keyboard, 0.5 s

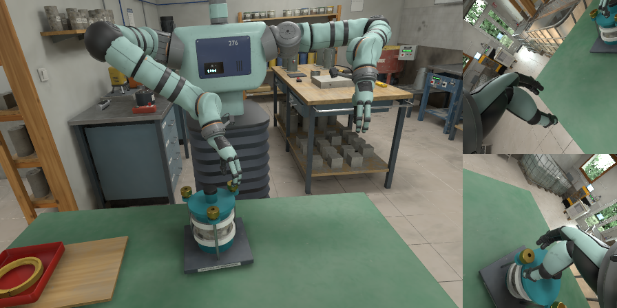R -29 377 669, -1 100 0, 47 0 -89, 54, tips 12 6 105, 20 72 105, 5 73 106. L 330 273 736, 0 100 0, 18 0 98, 56, tips 13 -5 105, 21 -73 106, 6 -73 105. Base. Camera 574, -3 42 91, 100 7 0

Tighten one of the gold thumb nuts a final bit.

R> a71 r8 s11 q55 L> a1
